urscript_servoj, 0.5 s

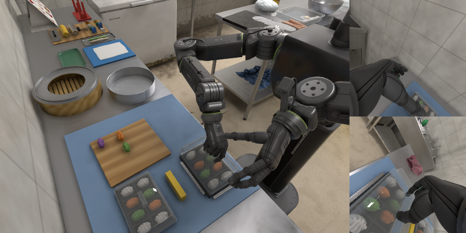R joints 73 48 -79 122 72 -54 -19, 458 -58 103, 32 -2 -95, 6 100 0, 26, tips 13 13 104, 13 65 105, 6 38 53, -8 36 47, -18 35 43. L joints 134 32 -120 125 -128 69 3, 545 59 315, 65 -59 -48, -61 -78 14, 81, tips 13 10 103, 18 -89 104, 3 -90 105, -11 -90 102, -24 -88 86. Torso joints 707. Camera 772 182 671, -40 -57 -72, -82 57 0
servoj([1.2746, 0.8403, -1.3732, 2.1274, 1.2641, -0.9473, -0.3300]) # right
rq_move(174) # right
set_thumb([0.013, 0.013, 0.104]) # right
set_index([0.013, 0.065, 0.105]) # right
set_middle([0.006, 0.038, 0.053]) # right
set_ring([-0.008, 0.036, 0.047]) # right
set_little([-0.018, 0.035, 0.043]) # right
servoj([2.3463, 0.5622, -2.1006, 2.1821, -2.2301, 1.2023, 0.0527]) # left
rq_move(0) # left
set_thumb([0.013, 0.010, 0.103]) # left
set_index([0.018, -0.089, 0.104]) # left
set_middle([0.003, -0.090, 0.105]) # left
set_ring([-0.011, -0.090, 0.102]) # left
set_little([-0.024, -0.088, 0.086]) # left
set_torso([0.707])

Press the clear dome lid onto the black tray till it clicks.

servoj([1.2189, 0.8334, -1.4027, 2.1037, 1.2060, -0.9090, -0.3421]) # right
rq_move(222) # right
set_thumb([0.013, 0.025, 0.103]) # right
set_index([0.014, 0.053, 0.104]) # right
set_ring([-0.008, 0.035, 0.047]) # right
